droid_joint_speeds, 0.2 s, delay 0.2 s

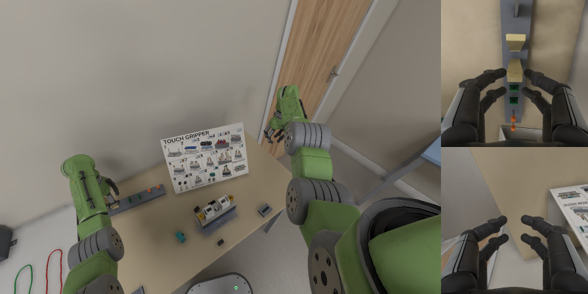R joints 21 59 26 3 146 107 35, 663 -420 202, 0 0 -100, -1 100 0, 22, tips 18 -19 146, 18 19 147, -18 19 146, -18 -19 146. L joints 23 19 28 56 47 -129 -143, 549 397 91, 0 0 -100, 97 23 0, 27, tips 18 22 146, 18 -21 146, -18 -22 146, -18 21 146. Torso joints 823. Base. Camera 113 -17 819, 66 -14 -74, -21 -98 0

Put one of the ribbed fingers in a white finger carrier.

[0.00, 0.00, 0.00, 0.00, 0.00, 0.00, 0.00, 0.83, 0.000, 0.000, 0.000, 0.000, 0.000, 0.000, 0.000, 0.000, 0.000, 0.000, 0.000, 0.000, 0.00, 0.03, -0.11, -0.04, -0.11, 0.18, -0.11, 0.84, 0.000, -0.021, 0.000, 0.000, 0.020, 0.000, 0.000, 0.015, 0.000, 0.000, -0.014, 0.000, 0.000, 0.000, 0.000, 0.00]
